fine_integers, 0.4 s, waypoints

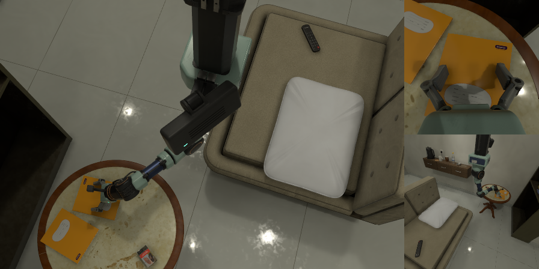R 414 -383 581, 21 -69 -70, -96 -29 0, 96. Base. Camera 575 135 2245, -32 -9 -94, -29 96 0
41352,-38281,58077,20367,-15042,8648,9600,0,0,0

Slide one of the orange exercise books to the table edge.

39021,-30628,58077,22045,-13636,9035,9600,-6,11,0
